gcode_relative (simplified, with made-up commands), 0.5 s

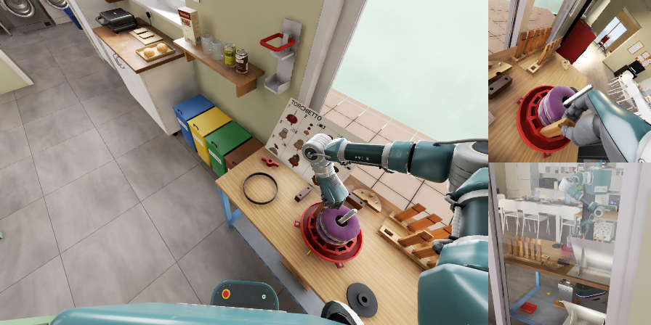R 419 -277 202, -5 0 -100, -74 -67 4, 5, tips 15 35 125, 24 55 126, 6 56 125, -11 43 56, -22 42 51. Base. Camera 127 0 822, 58 4 -81, 6 -100 0

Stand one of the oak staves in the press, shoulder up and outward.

G91 G1 X-5.4 Y-0.3 Z-2.4 A0.3 B-1.3 C0.1 S0.0
